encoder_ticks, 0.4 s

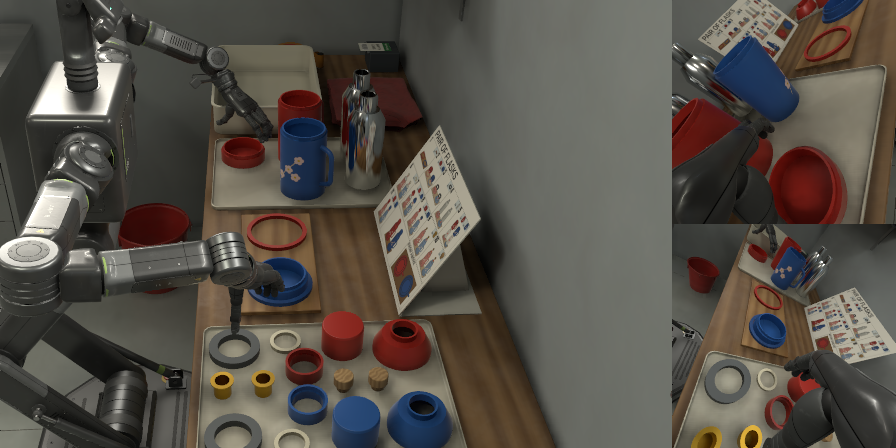R joints 55 97 -59 114 122 -60 -56, 326 -374 193, 0 0 -100, 43 90 0, 96, tips 15 -12 123, 21 106 124, 4 106 125, -13 107 122, -28 104 102. L joints 71 102 -96 96 132 -43 -72, 305 522 82, 0 0 -100, -77 64 0, 96, tips 15 36 107, 22 -130 107, 4 -130 108, -12 -130 105, -30 -123 86. Torso joints 317. Base. Camera 341 -1527 1181, 10 82 -57, 99 -10 4
2675,3155,1378,3349,3438,1365,1406,96,15,-12,123,21,106,124,4,106,125,-13,107,122,-28,104,102,2852,3211,953,3139,3545,1554,1233,96,15,36,107,22,-130,107,4,-130,108,-12,-130,105,-30,-123,86,317,0,0,2048

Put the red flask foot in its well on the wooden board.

2675,3155,1377,3349,3438,1365,1405,96,15,-12,123,21,106,124,4,106,125,-13,107,122,-28,104,102,2850,3206,945,3137,3550,1564,1224,96,15,37,106,21,-130,107,4,-130,109,-12,-130,105,-30,-125,84,317,0,0,2048
